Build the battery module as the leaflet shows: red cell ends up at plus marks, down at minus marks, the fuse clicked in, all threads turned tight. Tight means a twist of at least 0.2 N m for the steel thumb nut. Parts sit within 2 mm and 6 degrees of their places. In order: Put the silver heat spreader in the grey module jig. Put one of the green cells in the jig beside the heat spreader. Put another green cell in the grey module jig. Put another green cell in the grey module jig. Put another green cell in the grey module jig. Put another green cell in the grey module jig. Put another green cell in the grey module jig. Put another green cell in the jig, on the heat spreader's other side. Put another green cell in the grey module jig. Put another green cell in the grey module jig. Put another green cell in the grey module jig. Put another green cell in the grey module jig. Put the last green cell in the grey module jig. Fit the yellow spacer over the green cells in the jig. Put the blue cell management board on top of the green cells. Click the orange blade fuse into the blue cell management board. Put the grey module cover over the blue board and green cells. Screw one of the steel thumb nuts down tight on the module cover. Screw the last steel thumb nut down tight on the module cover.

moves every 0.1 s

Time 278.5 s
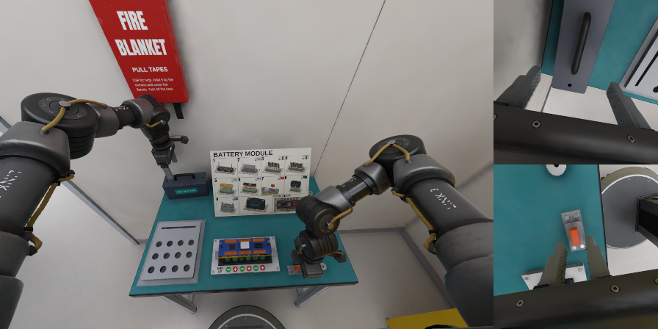C545 R547672296500600500507500400026e592573326 L419640382500600500512500401090e409548324 E498545

R501520501500503500500
R501518500
R500514500
R500508500
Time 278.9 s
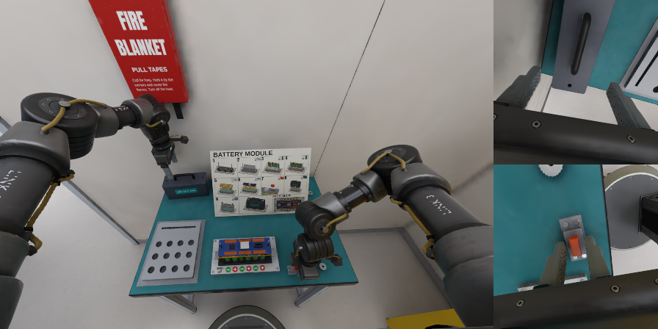C545 R547679296500600500505500400026e593579325 L419640382500600500512500401090e409548324 E498545

R500503500
hold
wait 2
R500500500500500500474
hold
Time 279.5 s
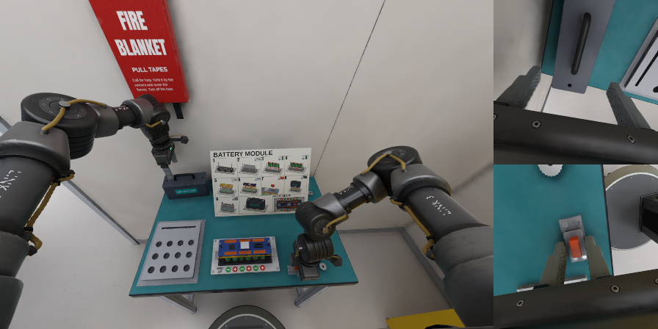C545 R547679296500600500505500400023e593580324 L419640382500600500512500401090e409548324 E498545

hold
hold
hold
hold
R500496500
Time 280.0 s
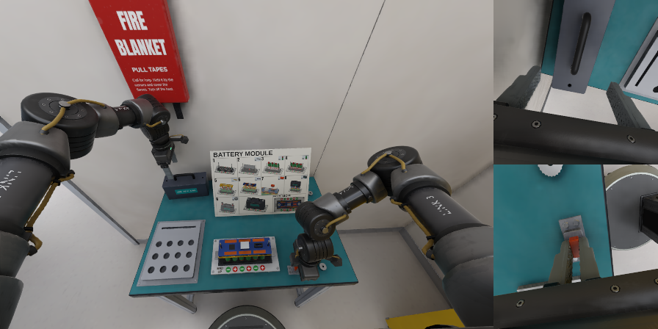C545 R547679296500600500505500400011e593580324 L419640382500600500512500401090e409548324 E498545

R499489500
R499477500e496480507
R499463500e493465511
R492455503
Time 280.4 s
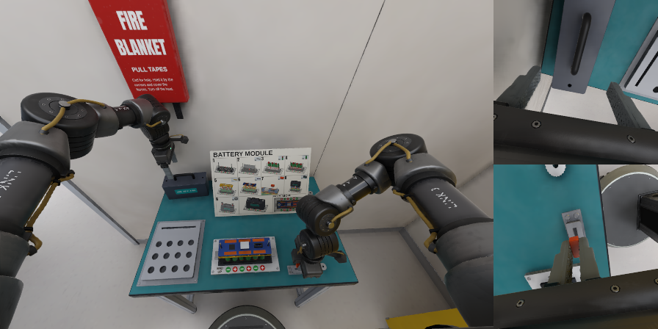C545 R546668296500600500505500400011e591572326 L419640382500600500512500401090e409548324 E498545

R480454507
R468460511
R459466514
R455471516
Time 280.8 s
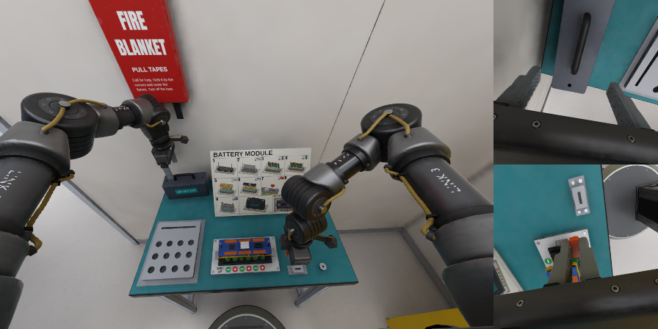C545 R533653301501600500505500400011e579556331 L419640382500600500512500401090e409548324 E498545

R454473517
R454474517e463472501
R454476516
R461490514
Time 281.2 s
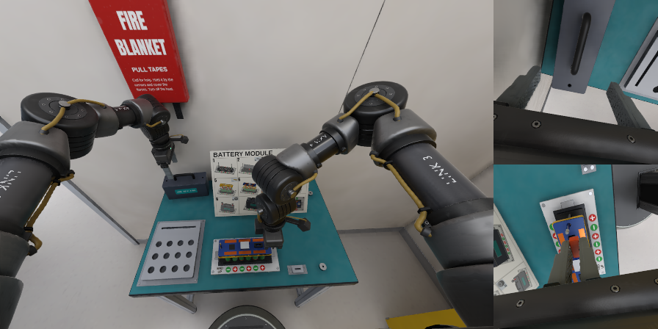C545 R515643307501600500505500400011e564546332 L419640382500600500512500401090e409548324 E498545

R474514509
R489530504
R497529502
R500518501
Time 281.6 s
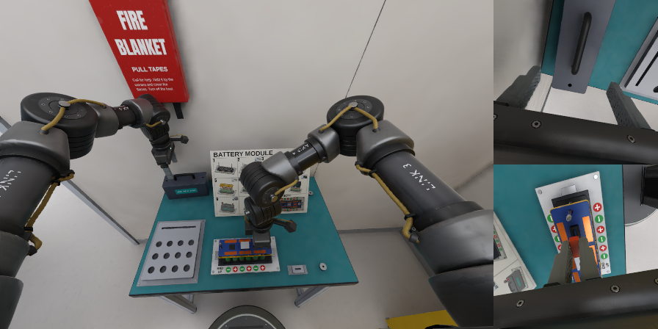C545 R510652309501600500505500400011e558553331 L419640382500600500512500401090e409548323 E498545

hold
hold
hold
hold
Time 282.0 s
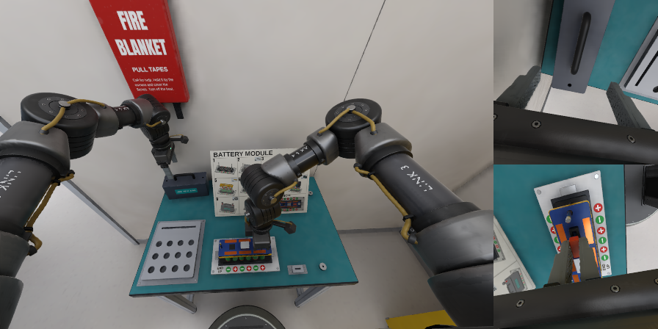C545 R510653309500600500505500400011e558554332 L419640382500600501512500401090e409548324 E498545

hold
R501502499
R501504499500499500500
R501505499
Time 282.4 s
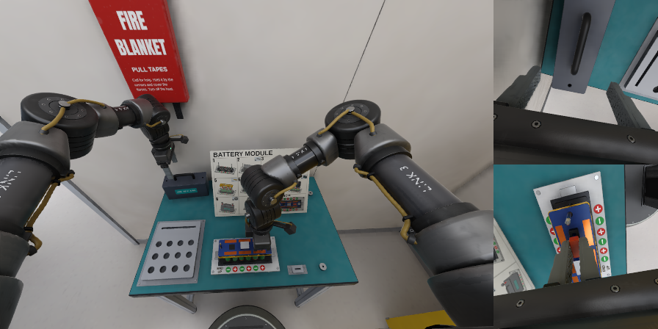C545 R510654309500600500506500400011e558555332 L419640382500600500512500401090e409548324 E498545

R500505500
R500505500
R500505500
R501505499
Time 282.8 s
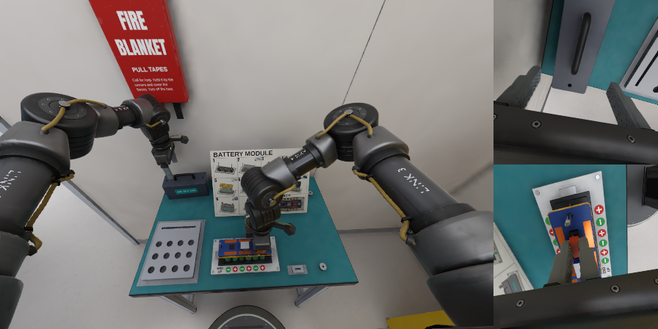C545 R510656309500600500506500400011e558557332 L419640382500600500512500401090e409548324 E498545

R501505499
R501507499
R500508500
R500508500
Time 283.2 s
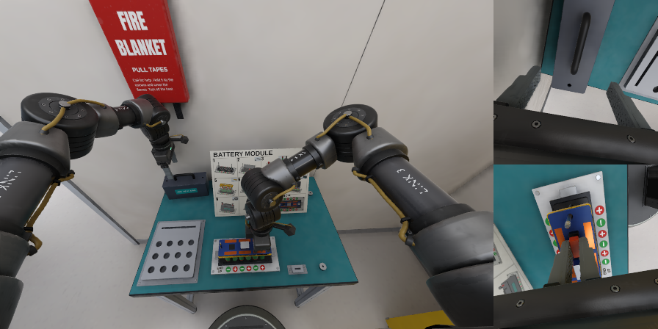C545 R510657309500600500506500400011e558557332 L419640382500600501512501401090e409548324 E498545

hold
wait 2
R500500500
hold
hold
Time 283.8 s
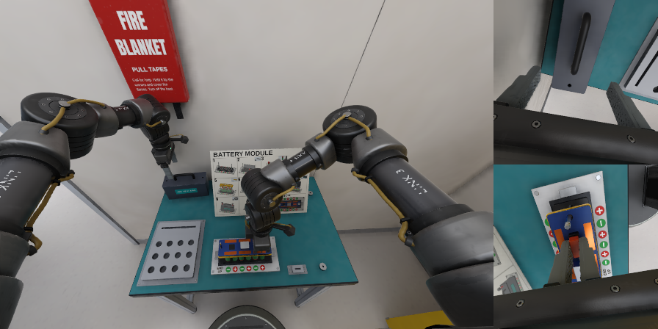C545 R510657309500600500506500400011e558558332 L419640382500600500512500401090e409548324 E498545

hold
R500500500500500500511 L500504500
R500499500 L500509500
R500493500 L500513499
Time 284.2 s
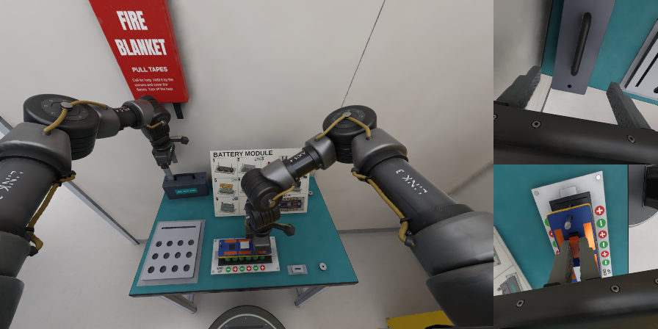C545 R510657309500600500506500400013e558558332 L419642382500600500512500401090e410549324 E498545

R502485499500500500523 L500513500e501513501
R508474498 L500508500e501511500
R518469496
R535481493
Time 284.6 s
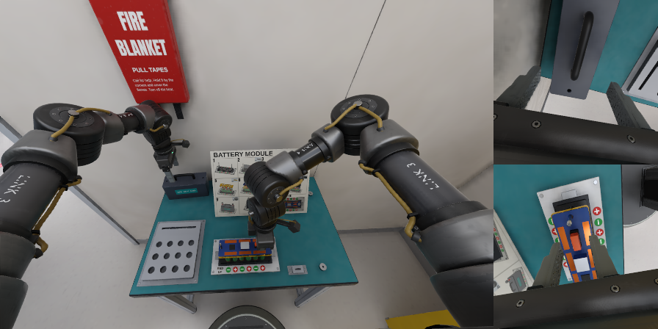C545 R514649308500600500506500400036e561551332 L419646382500600500512500401090e410554324 E498545

R551499490
R559511489
R560513489
R559513489e559512490
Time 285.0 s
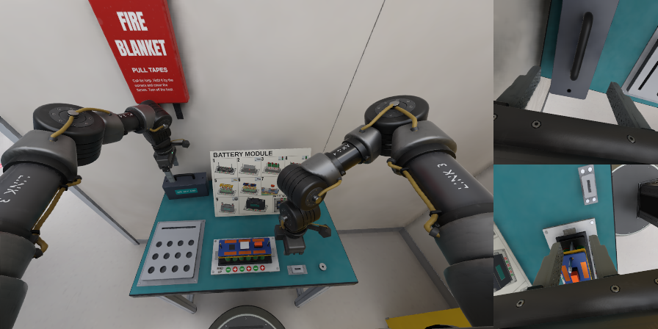C545 R535651304500600500506500400036e581553330 L419645382500600500512500401090e410553324 E498545

R558513489500500500500e562511484
R558512488e565511478
R558513488e566512471 L500500499
R552520490
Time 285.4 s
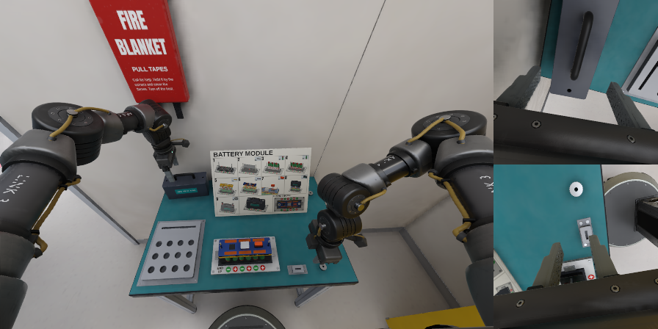C545 R558655300500600500506500400036e607557322 L419645382500600500512500401090e410553324 E498545

R543527492
R526528495e533528475
R511523498e518528483
R501513500
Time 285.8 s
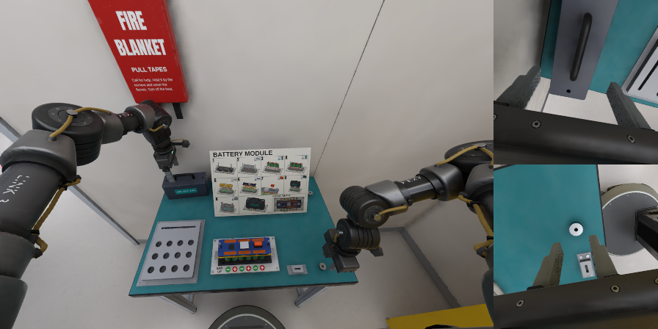C545 R570665298500600500506500400036e622567312 L419645382500600500512500401090e409553324 E498545

hold
R500500500
hold
hold
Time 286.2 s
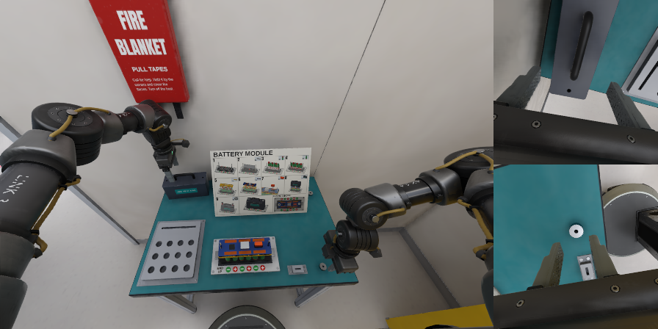C545 R570667298500600500506500400036e623569311 L419645382500600500512500401090e410553324 E498545

hold
L506506501
L512513502
L519522503
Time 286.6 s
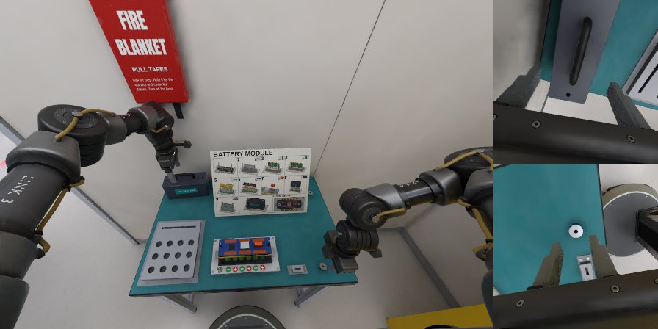C545 R570667298500600500506500400036e623569311 L421647382500600500512500401090e412555325 E498545

L520525504
L515526502
L507524501
L501521500500500500500
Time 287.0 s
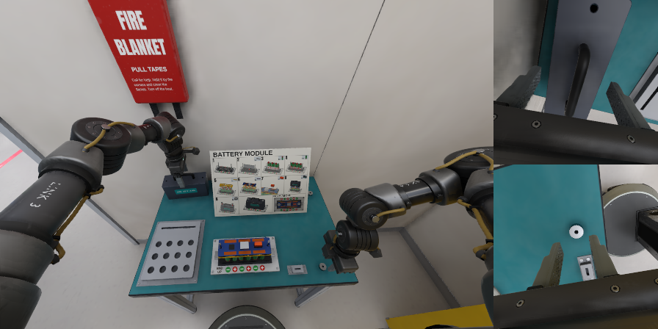C545 R570667298500600500506500400036e623569311 L427657383500600500512500401090e419563326 E498545

L499517500
L500510500
L500504500
hold
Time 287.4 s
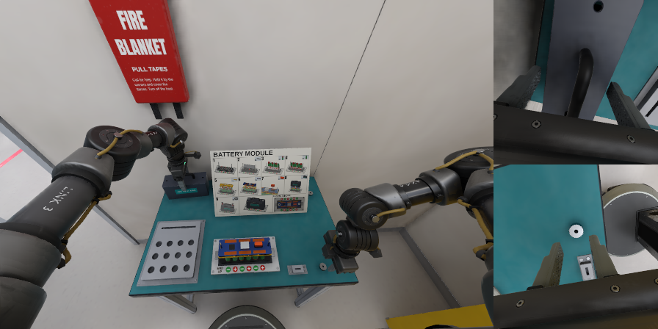C545 R570667298500600500506500400036e623569311 L427662383500600500512500401090e422567326 E498545

hold
hold
L500500500500500500470
hold
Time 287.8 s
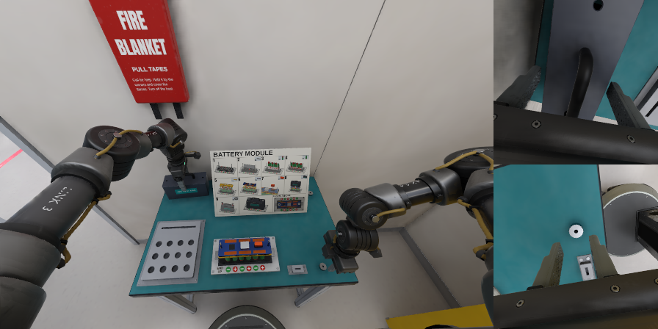C545 R570667298500600500506500400036e623569311 L427662383500600500512500401090e422567326 E498545

hold
hold
hold
hold
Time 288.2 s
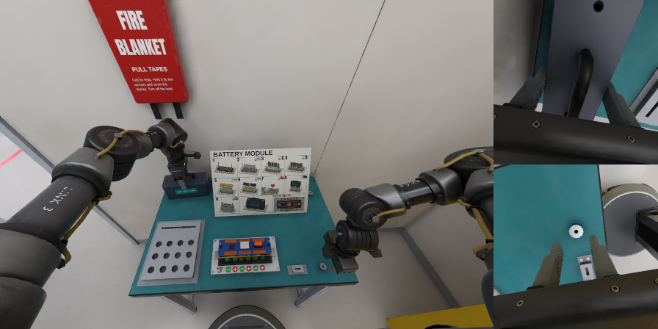C545 R570667298500600500506500400036e623569311 L427662383500600500512500401072e422567326 E498545

L500498499
L499493498
L498485494
L496476482
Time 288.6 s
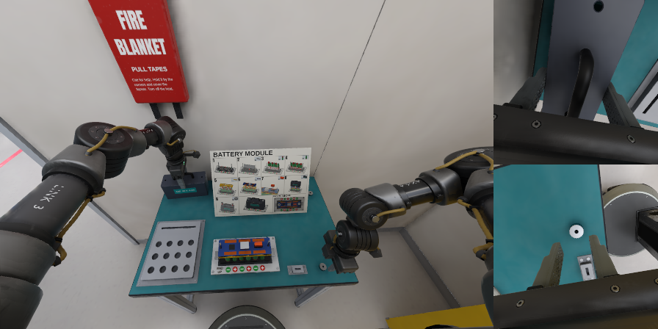C545 R570667298500600500506500400036e623569311 L427659381500600500512500401072e419565325 E498545

L494467469
Re500501500 L492462459e443462484
L492460456
L493460455
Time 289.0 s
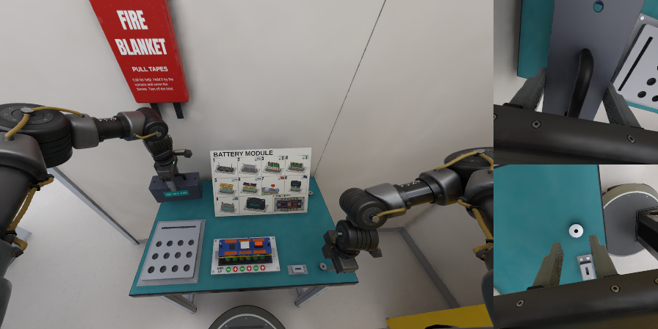C545 R570666298500600500506500400036e623569311 L424644366500600501512501401072e397551319 E498545

L496462456
L505466456
L517472457e486474488
L533481461499501500500e505476499
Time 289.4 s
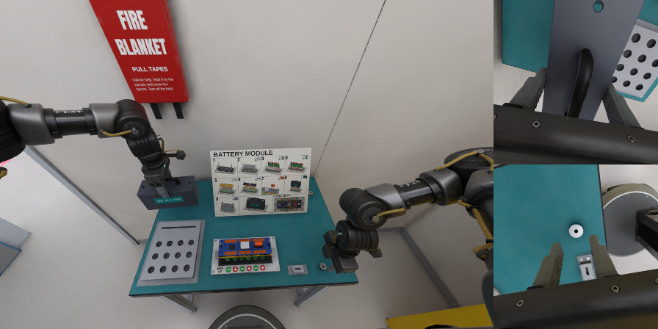C545 R570667298500600500506500400036e623569311 L427632349500600501513501401072e385541312 E498545

L544489465499502500500e517483507
L551494469
L552496471499502500500
L551497472
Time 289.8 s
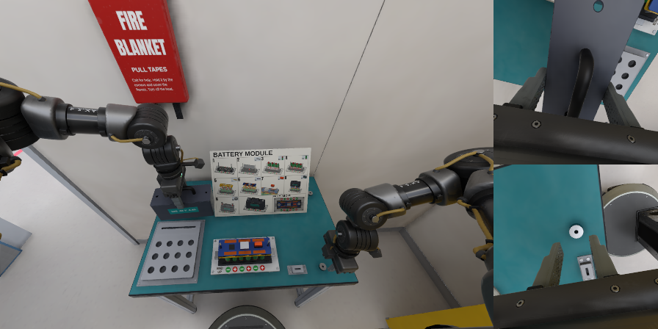C545 R570667298500600500506500400036e623569311 L446630337500600501510501400072e393537316 E498545

L551497471
L551496471499501500500e541496515
L552496470499502500500e546494514
L551496471e552484510
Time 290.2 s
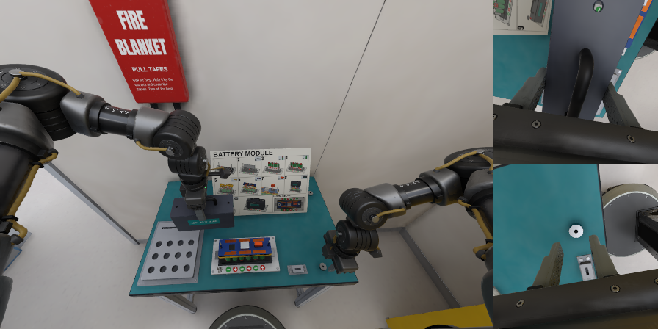C545 R570667298500600500506500400036e623569311 L467629326499600500508500400072e409536322 E498545

L551496471500502499500e554485507
L550496472
L551496471500502499500
L548496473
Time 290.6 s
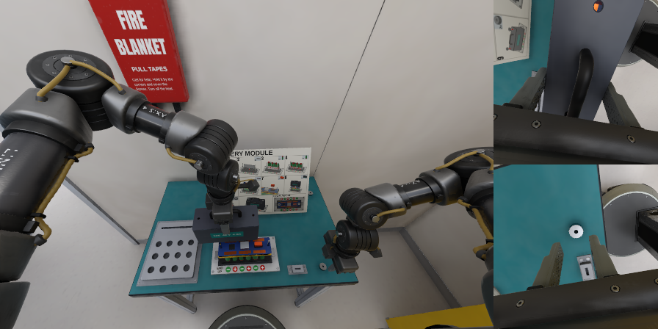C545 R570666298500600500506500400036e623569311 L487627315500600500506500400072e430532325 E498545

L545497475500502500500
L532503482
L518509489
L505508496
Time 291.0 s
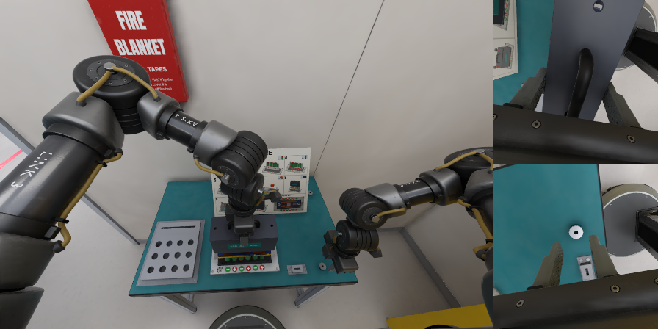C545 R570667298500600500506500400036e622569311 L498629309499600500505500400072e445534325 E498545

hold
hold
hold
hold
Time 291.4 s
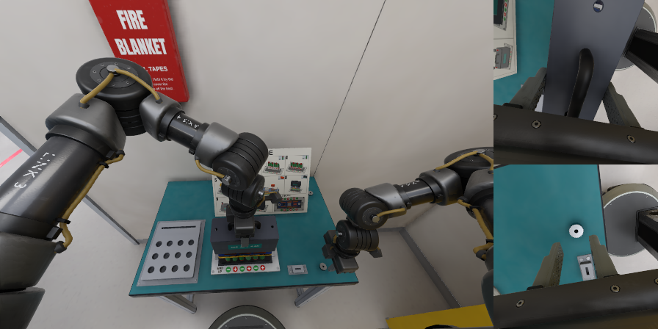C545 R570666298500600500506500400036e623569311 L498630308500600500505500400072e446534325 E498545

hold
L500504500
L500509500
L500515499
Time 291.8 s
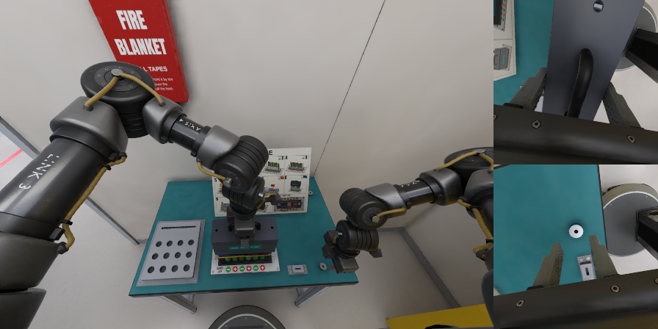C545 R570666298500600500506500400036e623569311 L498632308500600500505500400072e446536325 E498545

L501519499e505514502
L501526500e506519502
L500531500e506524502
L499534500e505526502
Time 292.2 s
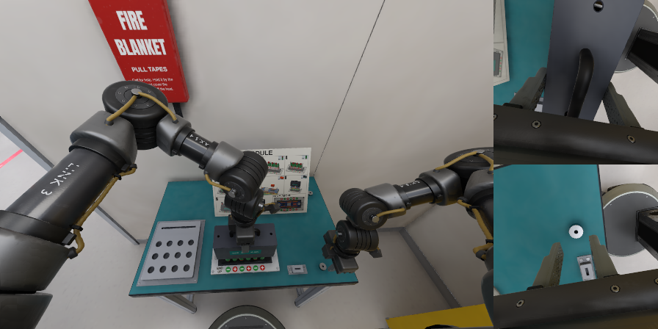C545 R570667298500600500506500400036e623569311 L499643308500600500505500400072e448544326 E498545

L499533500
L499527500
L500519499
L500509499
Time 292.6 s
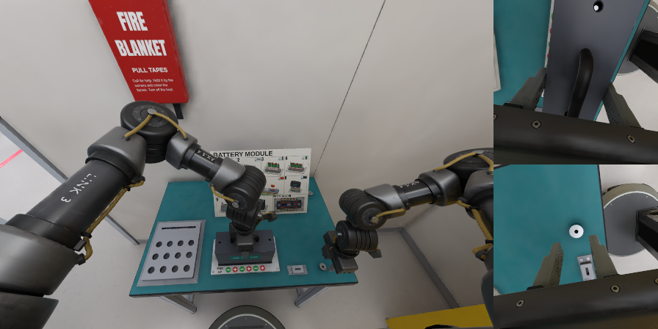C545 R570667298500600500506500400036e623569311 L499654308500600500505500400072e450553326 E498545

L500503500
hold
hold
L500499499
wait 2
L500499499
hold
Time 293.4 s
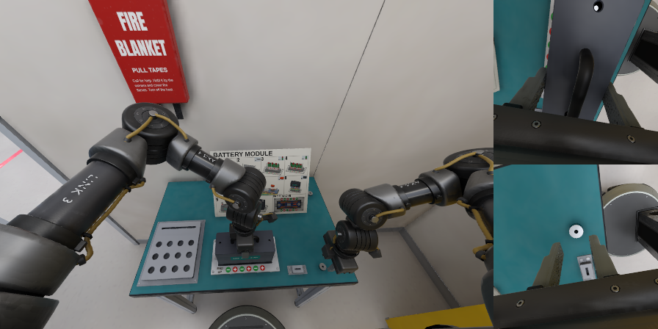C545 R570667298500600500506500400036e623569311 L498655308500600500505500400072e450554326 E498545

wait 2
L500500500
L500502500
L500504499
L500505499
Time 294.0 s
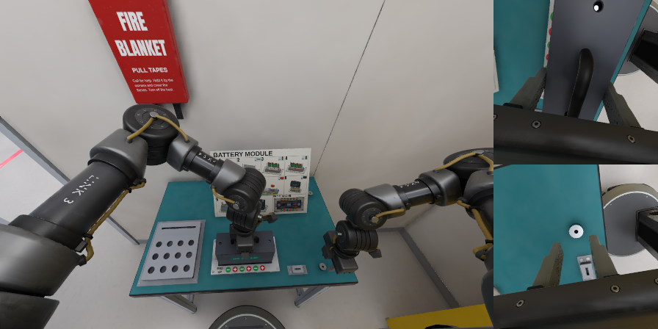C545 R570667298500600500506500400036e623569311 L499656308500600500505500400072e450555326 E498545

L500505500
L500505500
L500507499
L501505499
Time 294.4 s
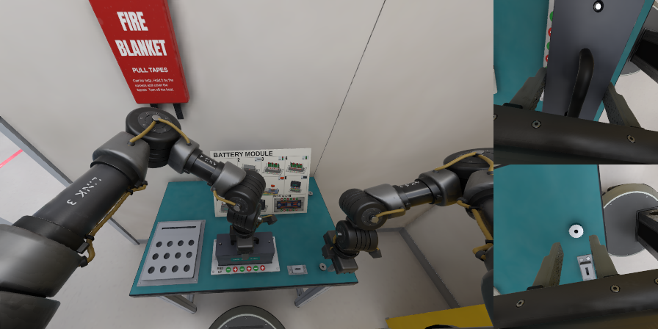C545 R570667298500600500506500400036e623569311 L499658308500600500505500400072e450557326 E498545

L501503499
hold
hold
hold
L500499500500500500500
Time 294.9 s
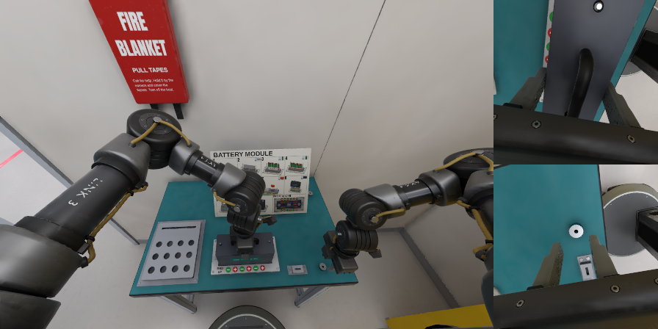C545 R570667298500600500506500400036e623569311 L499659308500600500505500400072e450558326 E498545

hold
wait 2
R500504500 L500499500500500500512
R499509500500501500500
R500513499 L500493499
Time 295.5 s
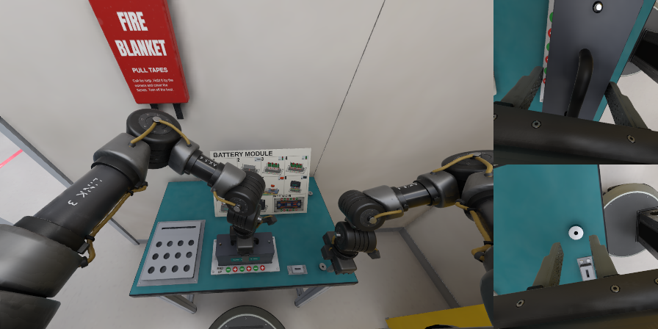C545 R570669298500600500505500400036e623571311 L499658308500600500505500400084e450558326 E498545

R500512500 L499485499
R500507500 L495471502
L488462506
L472466513
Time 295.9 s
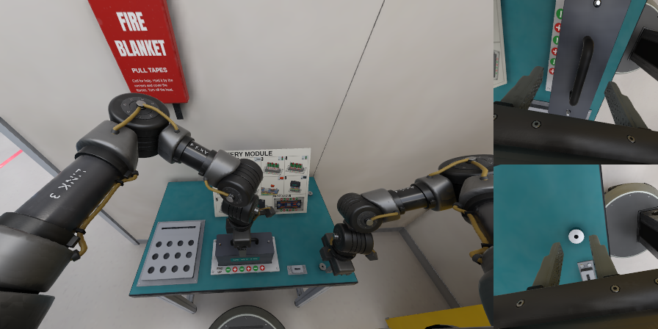C545 R570672298500600500505500400036e623573310 L495647310500600501505501400084e446550327 E498545

R499500499 L457478520
L447486525e442482499
L446488526499500500500e443483495
L447487525
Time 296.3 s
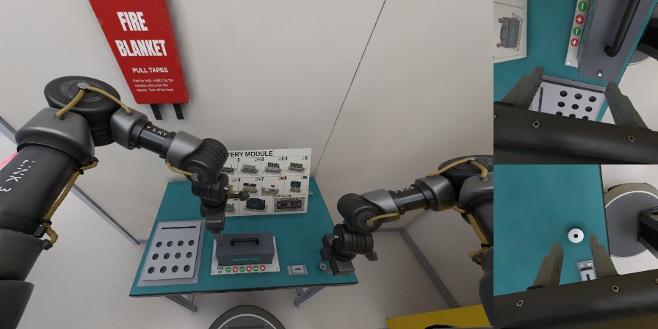C545 R570672298500600500505500400036e623573310 L475640319500600500505500400084e426542326 E498545

L449487524
L448487524
L447487525
L447487526e455487481
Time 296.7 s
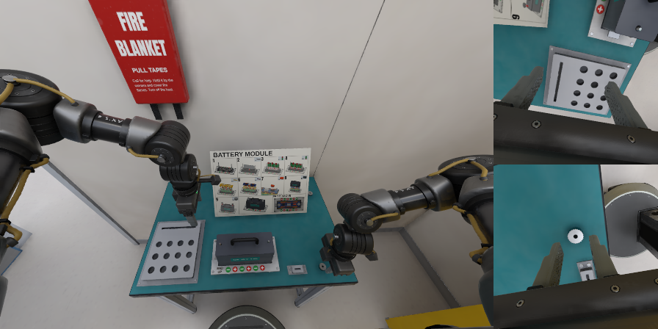C545 R570672298500600500505500400036e623573310 L454635329500600500505500400084e404537321 E498545

L447487525e459487480
L449487524e464489480
L454489522
L466497516
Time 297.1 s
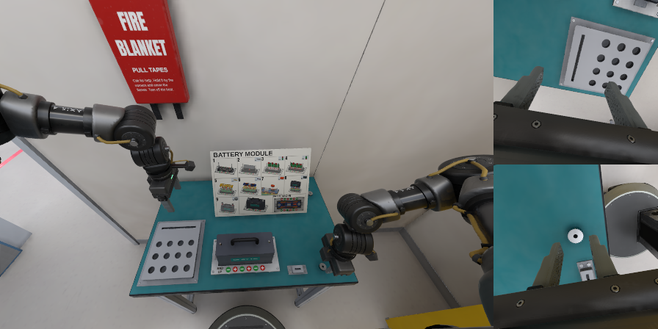C545 R570672298500600500505500400036e623573310 L435630339500600500505500400084e389533313 E498545

L480506510
hold
L498503502
L501500500
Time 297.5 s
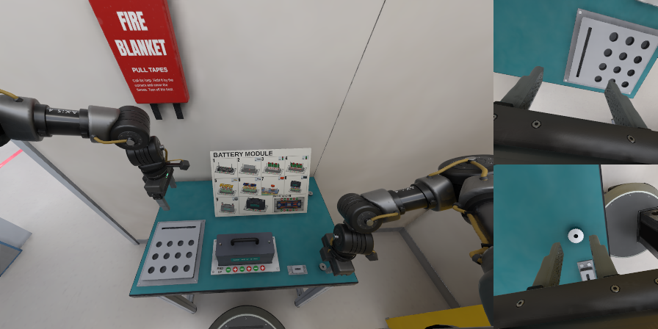C545 R570672298500600500505500400036e623573310 L432632340500600500505500400084e386534311 E498545

hold
L500500499
R500503500
R500508500
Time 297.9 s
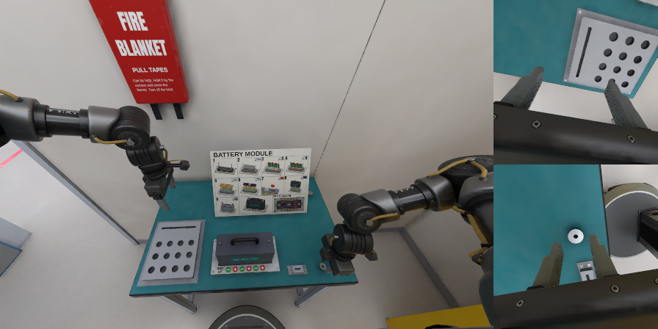C545 R570673298500600500505500400036e623574310 L432632340500600500505500400084e386534311 E498545

R500514500
R500519500
R500519500
R500517500
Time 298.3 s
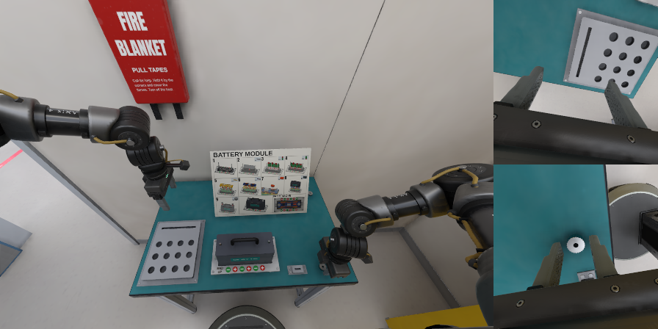C545 R570680298500600500505500400036e623579309 L432632340500600500505500400084e386534311 E498545

R499511500
hold
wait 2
R500500500500500500478
hold
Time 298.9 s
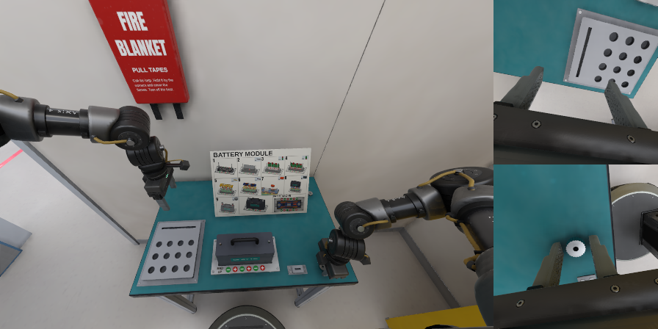C545 R570682298500600500505500400036e622581308 L432632340500600500505500400084e386534311 E498545

hold
hold
hold
hold
R500495499
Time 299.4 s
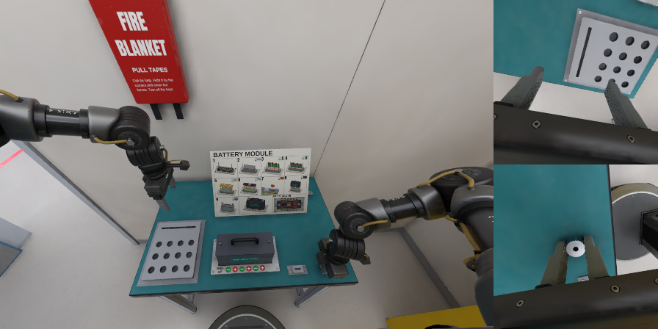C545 R570682298500600500505500400023e622581308 L432632340500600500505500400084e386534311 E498545

R500488499
R493480502500496500500
R480475506500490500500
R467471510500484500500e464481530
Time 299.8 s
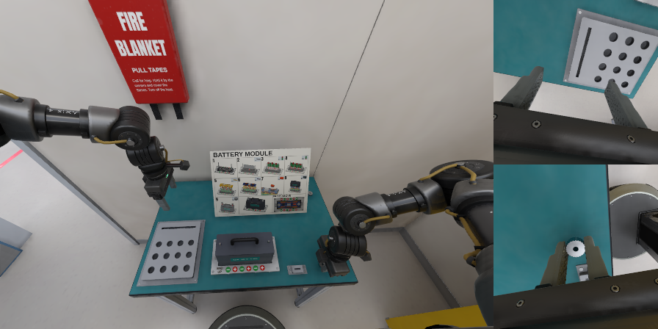C545 R566675299500600500511500401023e619577312 L432632340500600500505500400084e386534311 E498545

R460470513500481500500e455476534
R457470514500480500500e451474532
R456470513500480500500e451476527
R457470512500480500500
